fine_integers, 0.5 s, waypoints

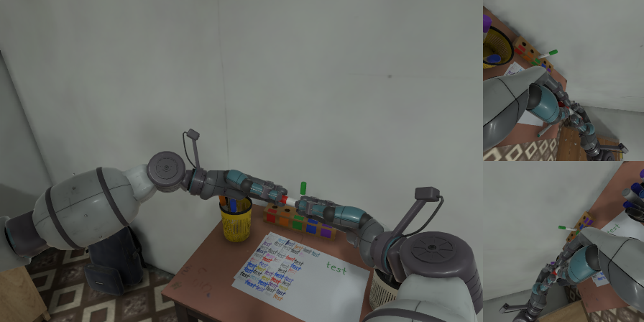R 622 -130 251, -12 99 3, 81 11 -58, 4, tips 22 46 153, 34 70 155, 8 70 154. L 617 -60 252, 11 -99 0, -82 -9 57, 4, tips 21 -44 153, 33 -66 154, 9 -72 155. Base. Camera 182 -328 595, 68 58 -45, 64 -77 -2
62209,-13012,25058,-13592,-8074,-6628,372,2170,4610,15297,3357,6999,15466,839,7044,15438,61676,-5973,25188,14872,-6769,8441,414,2147,-4445,15266,3341,-6580,15382,920,-7217,15502,0,0,0

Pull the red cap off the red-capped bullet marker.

62518,-15802,24933,-13615,-8069,-6639,0,2327,6265,14672,3173,6053,15070,820,6084,14975,61684,-5585,25145,14879,-6760,8448,0,2154,-5981,14757,3226,-6045,15273,816,-5955,14930,12,-67,-6
